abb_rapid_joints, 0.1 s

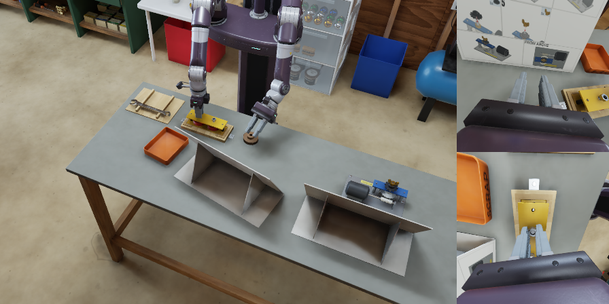R joints -17 53 13 74 0 40 -84, 529 -44 81, 1 0 -100, -98 -19 -1, 16. L joints 14 12 81 60 -46 -35 -157, 575 224 119, 80 -22 -56, -27 -96 0, 28. Torso joints 786. Base. Camera 1766 626 1452, -60 -26 -76, -40 92 1
T_ROB_R: MoveAbsJ [-17.2,52.7,12.9,74.3,-0.1,39.6,-83.8], vmax, fine, tool0;
T_ROB_R: g_MoveTo 16.1;
T_ROB_L: MoveAbsJ [14.0,12.4,80.9,59.8,-46.0,-34.7,-157.3], vmax, fine, tool0;
T_ROB_L: g_MoveTo 27.9;
Set_torso [786.2];
Set_base [0.0,0.0,0.0];

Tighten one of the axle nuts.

T_ROB_R: MoveAbsJ [-17.2,52.6,13.1,74.0,-0.2,39.7,-54.3], vmax, fine, tool0;
T_ROB_R: g_MoveTo 0.0;
Set_base [0.0,-0.1,0.0];
